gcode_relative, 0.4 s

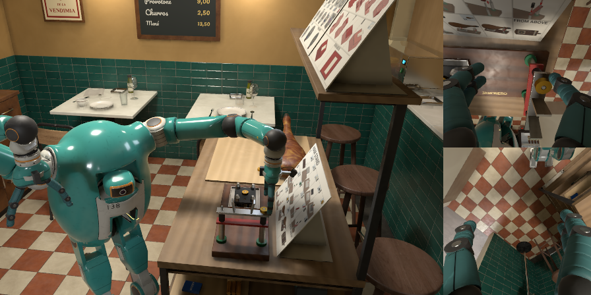R 302 -321 1193, 0 0 -100, 0 100 0, 126, tips 0 -75 146, 12 74 147, -12 74 147. L 572 333 1063, 0 -1 -100, 65 -76 1, 101, tips 0 60 145, 12 -58 146, -12 -58 146. Base. Camera 1226 -531 1767, -65 63 -42, 69 73 1

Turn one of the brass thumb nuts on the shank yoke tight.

T2 G91 G1 X-36.4 Y-10.1 Z-0.1 A0.0 B0.0 C0.0 S91.3
T2 M100 (thumb) 0.0 -3.1 0.2
